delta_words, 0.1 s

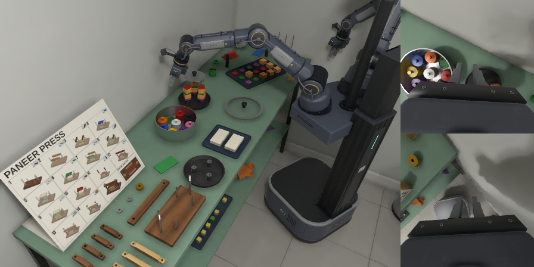R 808 971 1830, -8 98 19, 91 0 41, 22. L -132 901 1399, -35 93 6, 17 0 99, 26. Base. Camera 1067, 1 66 75, 100 -1 0

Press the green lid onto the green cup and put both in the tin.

R right 0 L right 16 up 15 away 55 cw 4 B500500500
